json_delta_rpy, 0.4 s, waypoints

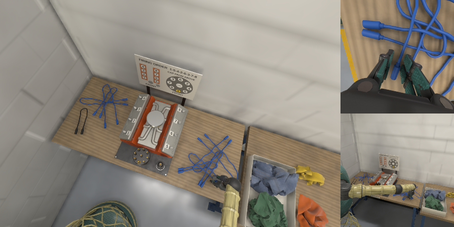R 952 -296 36, -1 20 -98, 100 7 0, 28. Base. Camera 638 -45 1303, 32 25 -91, 71 -70 6

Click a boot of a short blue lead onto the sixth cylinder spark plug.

{"arm": {"position": {"x": -0.4, "y": 0.1, "z": -5.3}, "rotation": {"roll": 0.1, "pitch": 0.1, "yaw": 0.0}}, "base": {"forward": -0.2, "left": 0.0, "turn_left": 0.0}}
